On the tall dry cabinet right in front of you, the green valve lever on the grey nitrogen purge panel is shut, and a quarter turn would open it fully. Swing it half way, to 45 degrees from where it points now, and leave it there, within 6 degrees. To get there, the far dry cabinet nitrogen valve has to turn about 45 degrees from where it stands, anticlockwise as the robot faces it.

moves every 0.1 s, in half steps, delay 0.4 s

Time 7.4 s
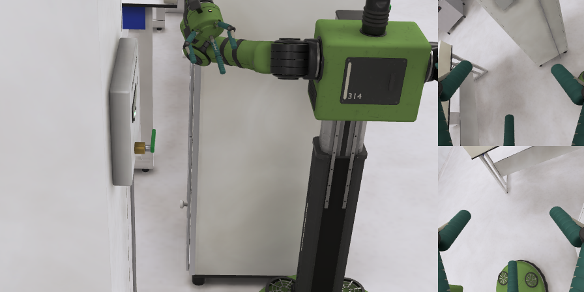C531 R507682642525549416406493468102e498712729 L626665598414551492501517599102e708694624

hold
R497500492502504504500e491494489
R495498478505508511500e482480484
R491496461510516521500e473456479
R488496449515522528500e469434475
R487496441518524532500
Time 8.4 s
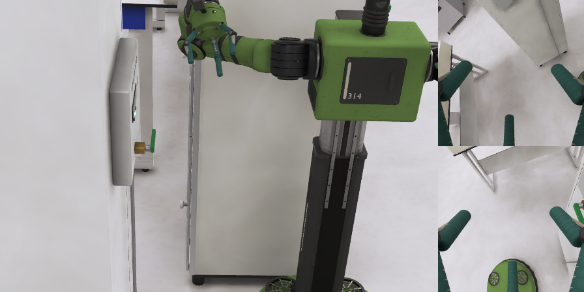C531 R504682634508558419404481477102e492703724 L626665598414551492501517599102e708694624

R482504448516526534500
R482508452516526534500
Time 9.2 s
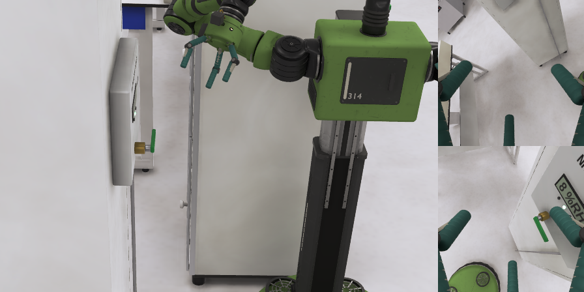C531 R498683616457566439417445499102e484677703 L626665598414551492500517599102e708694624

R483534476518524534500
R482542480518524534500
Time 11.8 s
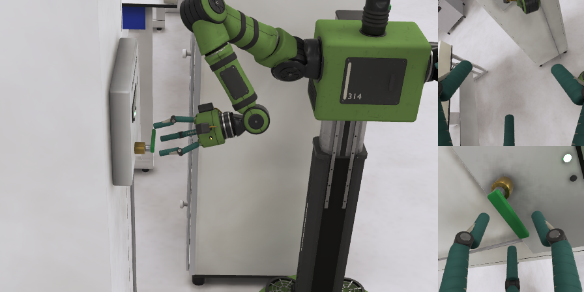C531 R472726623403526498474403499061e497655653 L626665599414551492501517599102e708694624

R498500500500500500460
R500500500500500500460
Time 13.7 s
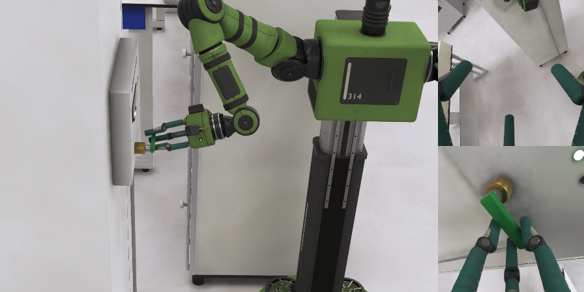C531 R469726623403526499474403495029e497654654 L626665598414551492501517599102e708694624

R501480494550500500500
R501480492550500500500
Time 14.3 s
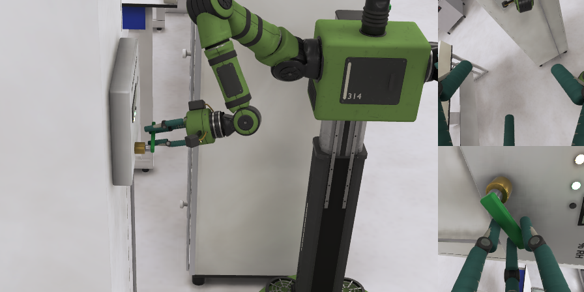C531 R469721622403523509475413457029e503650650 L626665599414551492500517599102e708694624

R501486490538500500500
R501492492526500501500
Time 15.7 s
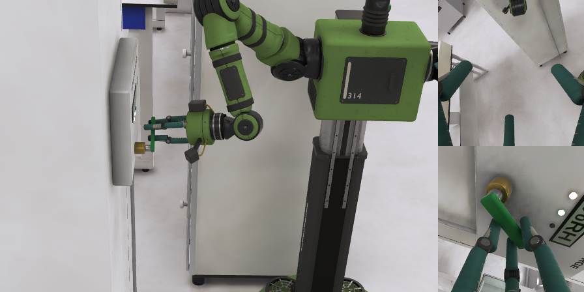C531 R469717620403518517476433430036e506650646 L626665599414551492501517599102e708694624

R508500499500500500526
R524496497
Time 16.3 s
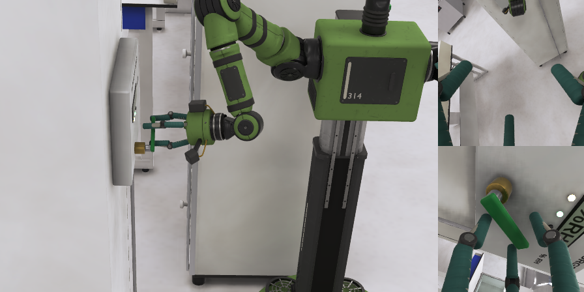C531 R470717620403518517476434429064e506650645 L626665598414551492501517599102e708694624

R573486487e519508474
R559490489e508514479
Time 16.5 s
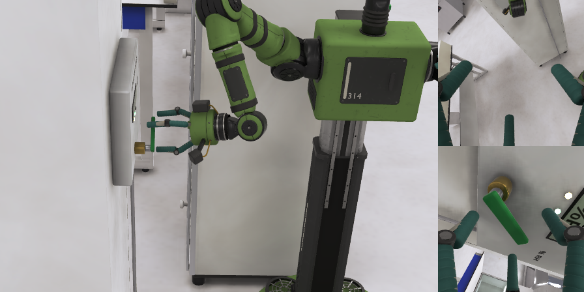C531 R474716619403518517476434429102e508649643 L626665598414551492500517599102e708694624

R539494493
hold
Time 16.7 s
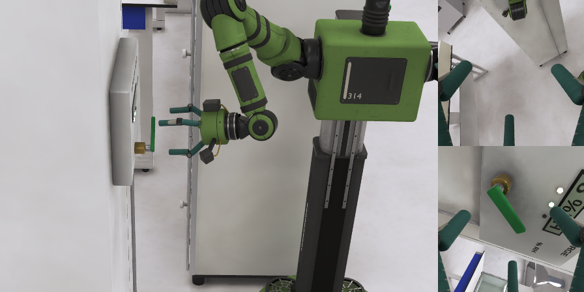C531 R481715618403518517476434429102e511648640 L626665598414551492501517599102e708694624

R508498499
hold
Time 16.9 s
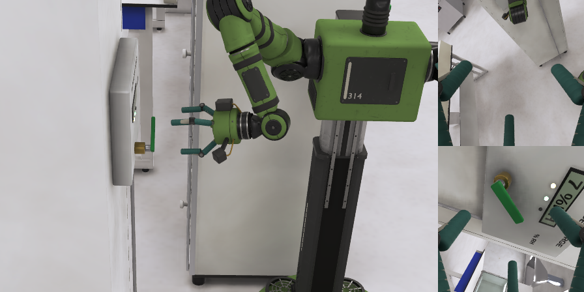C531 R488714617403518517476434429102e512649638 L626665598414551492500517599102e708694624

hold
hold
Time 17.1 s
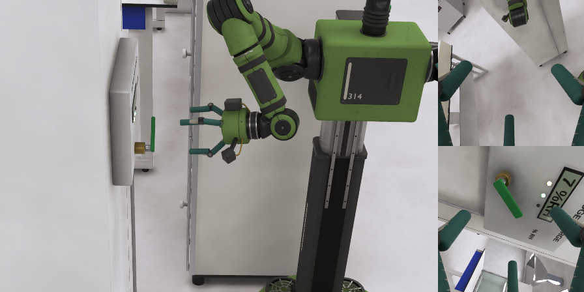C531 R491713616403518517476434429102e513650637 L626665598414551492501517599102e708694624

hold
hold
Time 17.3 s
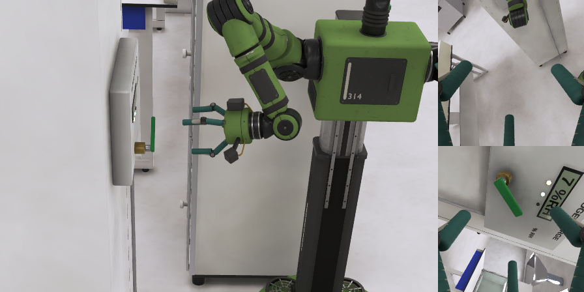C531 R491713616403518517476434429102e513650637 L626665598414551492501517599102e708694624

hold
hold
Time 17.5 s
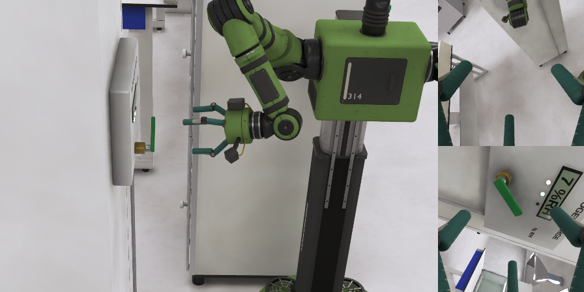C531 R491713616403518517476434429102e513650637 L626665598414551492501517599102e708694624

hold
hold
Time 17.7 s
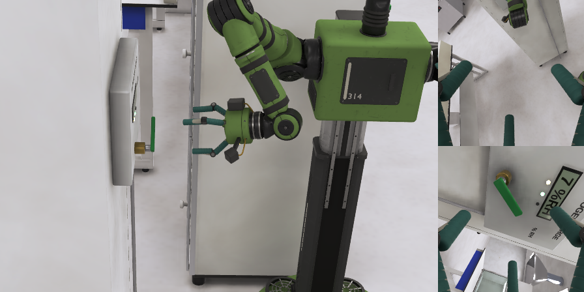C531 R491713616403518517476434429102e513650637 L626665598414551492501517599102e708694624

hold
hold
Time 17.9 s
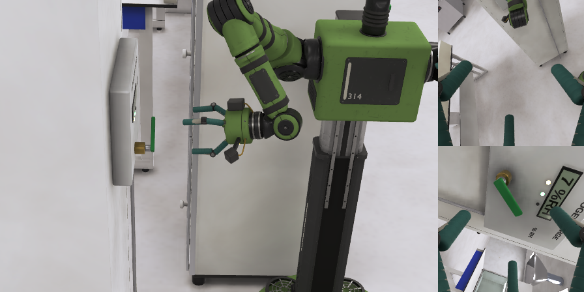C531 R491713616403518517476434429102e513650637 L626665598414551492501517599102e708694624

hold
hold
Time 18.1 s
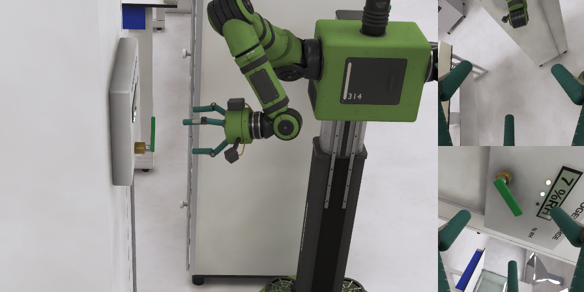C531 R491713616403518517476434429102e513650637 L626665598414551492501517599102e708694624

done
